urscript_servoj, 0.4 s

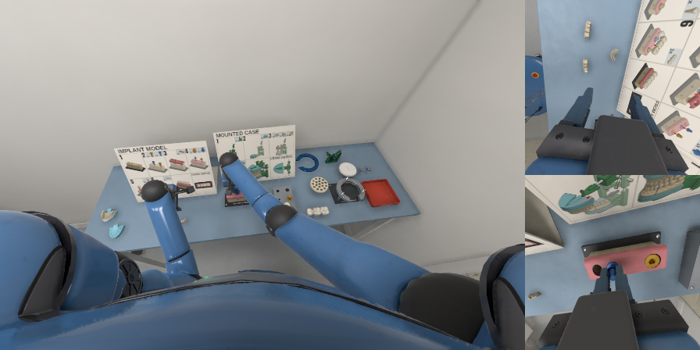R joints -41 41 49 0 -90 30, 521 164 954, 0 0 -100, 19 -98 0, 14. L joints 29 -4 123 0 -99 72, 416 402 1014, 30 16 -94, 93 17 33, 69. Torso joints 803. Base. Camera 101 5 1717, 56 4 -83, 6 -100 0
servoj([-0.7113, 0.7101, 0.8569, -0.0029, -1.5668, 0.5200]) # right
rq_move(217) # right
servoj([0.5066, -0.0688, 2.1436, 0.0032, -1.7260, 1.2653]) # left
rq_move(69) # left
set_torso([0.803])
set_base([0.000, 0.000, 0.0000])

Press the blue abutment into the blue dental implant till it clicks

servoj([-0.7115, 0.7195, 0.8138, -0.0031, -1.5333, 0.5203]) # right
rq_move(255) # right
servoj([0.5070, -0.0681, 2.1424, 0.0034, -1.7257, 1.2650]) # left
set_base([0.000, 0.000, 0.0002])
